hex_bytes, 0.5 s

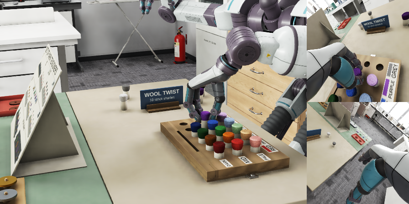R 20 210 2046, 0 100 0, -83 0 -55, 119, tips 21 -14 152, 30 130 154, 6 130 155. L 140 451 1281, 0 100 1, 89 1 -46, 17, tips 22 -37 153, 34 -75 155, 9 -75 154. Base. Camera 1366, -1 30 95, 100 4 0

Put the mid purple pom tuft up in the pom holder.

800800800800800800000800800800800800800800800800802800868800800800D027FE85B8098047C38058017B8809800800800
